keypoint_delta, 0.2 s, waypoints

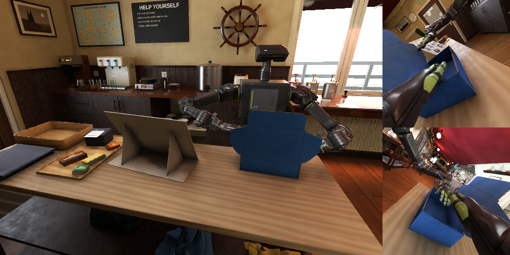R 238 428 875, 44 88 -19, 81 -48 -34, 29, tips 56 103 75, 27 144 97, 5 151 105, -18 145 98, -40 122 85. L 460 501 802, -32 95 7, 93 32 -20, 29, tips 55 -104 74, 27 -143 97, 4 -153 102, -17 -145 97, -40 -121 88. Base. Camera 518, 0 36 93, 100 1 0

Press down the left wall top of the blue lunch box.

R496496501508496498500499501t500501500i500499500m500504495r500500500l500500500 L500527502491497500500499498t501500500i500501501m500500500r500500500l499498497 B500500500
